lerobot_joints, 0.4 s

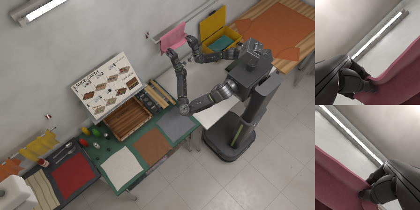R joints 56 1 -66 89 -88 -66 91, 573 91 491, 96 0 28, -28 0 96, 0, tips 14 32 105, 19 42 106, 2 39 105, -10 38 102, -23 40 92. L joints 31 50 -32 114 -87 -47 123, 575 264 491, 96 0 28, 28 0 -96, 0, tips 15 -34 106, 17 -47 107, 7 -43 108, -11 -38 102, -23 -40 92. Torso joints 780. Base. Camera -372 987 1821, 43 -24 -87, -64 -76 -10
{"right_j1.pos": 55.6, "right_j2.pos": 0.9, "right_j3.pos": -66.2, "right_j4.pos": 88.7, "right_j5.pos": -88.3, "right_j6.pos": -66.3, "right_j7.pos": 91.2, "right_grip.pos": 0, "right_thumb_x.pos": 14.0, "right_thumb_y.pos": 32.3, "right_thumb_z.pos": 105.4, "right_index_x.pos": 19.4, "right_index_y.pos": 42.2, "right_index_z.pos": 105.5, "right_middle_x.pos": 2.0, "right_middle_y.pos": 38.8, "right_middle_z.pos": 105.3, "right_ring_x.pos": -10.3, "right_ring_y.pos": 38.2, "right_ring_z.pos": 102.1, "right_little_x.pos": -23.5, "right_little_y.pos": 39.8, "right_little_z.pos": 91.9, "left_j1.pos": 31.3, "left_j2.pos": 50.5, "left_j3.pos": -31.7, "left_j4.pos": 113.7, "left_j5.pos": -87.0, "left_j6.pos": -47.3, "left_j7.pos": 122.8, "left_grip.pos": 0, "left_thumb_x.pos": 14.8, "left_thumb_y.pos": -34.4, "left_thumb_z.pos": 105.9, "left_index_x.pos": 17.4, "left_index_y.pos": -46.9, "left_index_z.pos": 106.6, "left_middle_x.pos": 7.1, "left_middle_y.pos": -43.3, "left_middle_z.pos": 107.7, "left_ring_x.pos": -10.6, "left_ring_y.pos": -37.9, "left_ring_z.pos": 102.2, "left_little_x.pos": -23.4, "left_little_y.pos": -39.6, "left_little_z.pos": 91.7, "t1.pos": 780.0, "forward.pos": 0.0, "left.pos": 0.0, "turn_left.pos": 0.0}

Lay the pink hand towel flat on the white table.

{"right_j1.pos": 55.6, "right_j2.pos": 0.7, "right_j3.pos": -65.1, "right_j4.pos": 90.7, "right_j5.pos": -86.3, "right_j6.pos": -65.4, "right_j7.pos": 88.4, "right_grip.pos": 0, "right_thumb_x.pos": 15.8, "right_thumb_y.pos": 57.6, "right_thumb_z.pos": 94.4, "right_index_x.pos": 16.0, "right_index_y.pos": 28.5, "right_index_z.pos": 99.9, "right_middle_x.pos": 3.7, "right_middle_y.pos": 33.3, "right_middle_z.pos": 102.4, "right_ring_x.pos": -10.3, "right_ring_y.pos": 38.2, "right_ring_z.pos": 102.1, "right_little_x.pos": -23.4, "right_little_y.pos": 39.7, "right_little_z.pos": 91.9, "left_j1.pos": 31.2, "left_j2.pos": 51.3, "left_j3.pos": -30.4, "left_j4.pos": 115.7, "left_j5.pos": -83.2, "left_j6.pos": -46.1, "left_j7.pos": 119.8, "left_grip.pos": 0, "left_thumb_x.pos": 16.0, "left_thumb_y.pos": -62.6, "left_thumb_z.pos": 94.4, "left_index_x.pos": 16.5, "left_index_y.pos": -31.2, "left_index_z.pos": 100.5, "left_middle_x.pos": 4.5, "left_middle_y.pos": -32.4, "left_middle_z.pos": 102.2, "left_ring_x.pos": -10.6, "left_ring_y.pos": -37.8, "left_ring_z.pos": 102.2, "left_little_x.pos": -23.3, "left_little_y.pos": -39.3, "left_little_z.pos": 91.6, "t1.pos": 779.9, "forward.pos": 0.0, "left.pos": -0.1, "turn_left.pos": 0.0}
